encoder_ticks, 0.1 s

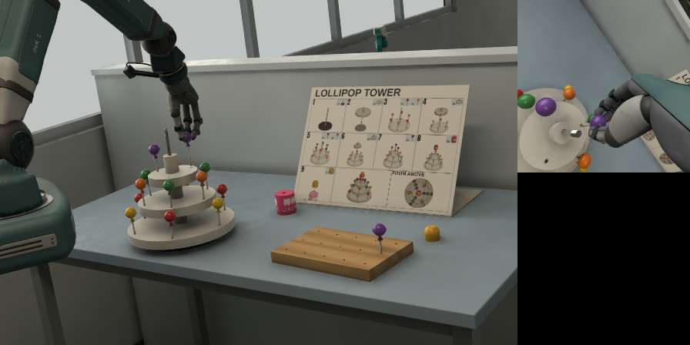R joints -41 28 99 30 -4, 474 380 236, -14 -18 -97, 69 69 -23, 17, tips 14 29 124, 21 61 126, 4 62 125. Torso joints 657. Base. Camera 30 -1349 598, 32 91 -26, 92 -36 -13
1579,2361,3170,2388,1999,17,14,29,124,21,61,126,4,62,125,657,0,0,2048

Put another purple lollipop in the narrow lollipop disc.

1579,2363,3169,2385,2009,2,15,36,123,21,56,124,4,60,124,657,0,0,2048
